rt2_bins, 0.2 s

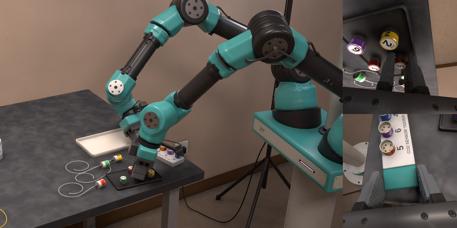R 626 -120 24, -31 70 -65, 91 41 0, 54. L 727 69 33, 26 -9 -96, 32 95 0, 18. Camera 1223 1405 875, -37 -83 -41, -92 38 5

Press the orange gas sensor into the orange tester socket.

0 128 128 128 128 128 128 135 128 128 127 128 128 128 255
